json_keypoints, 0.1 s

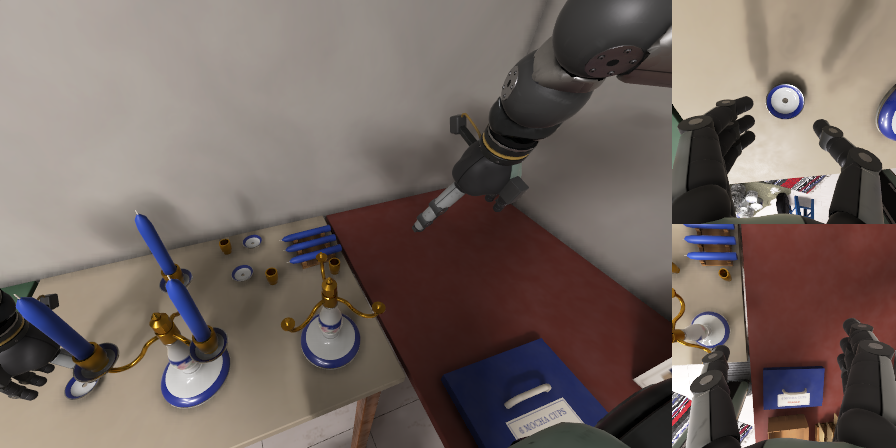R 432 -358 311, 33 -10 -94, 6 -99 13, 126, tips 0 -75 145, 23 74 147, 0 74 147, -23 74 147. L 501 365 62, -1 2 -100, -25 -97 -1, 69, tips 0 44 145, 23 -43 147, 0 -42 147, -23 -43 146. Base. Camera 133 -29 620, 71 -25 -66, -34 -94 0
{"right": {"points": [393.0, -346.0, 423.3, 428.3, -286.0, 301.3, 436.6, -430.6, 319.9], "thumb": [0.0, -75.3, 145.1], "index": [23.0, 73.6, 146.7], "middle": [0.0, 73.6, 146.7], "ring": [-23.0, 73.6, 146.7]}, "left": {"points": [502.2, 362.8, 182.4, 490.2, 321.8, 61.8, 512.6, 407.8, 63.1], "thumb": [0.0, 44.2, 145.2], "index": [23.0, -42.9, 146.7], "middle": [0.0, -42.4, 146.8], "ring": [-23.0, -42.5, 146.4]}, "base": [0.0, 0.0, 0.000]}

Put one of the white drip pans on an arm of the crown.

{"left": {"points": [502.8, 361.8, 169.2, 490.9, 320.2, 48.6, 513.9, 407.1, 49.9], "thumb": [0.0, 44.4, 145.2], "index": [23.0, -43.3, 146.7], "middle": [0.0, -43.5, 146.8], "ring": [-23.0, -43.2, 146.4]}, "base": [0.1, 0.0, 0.000]}
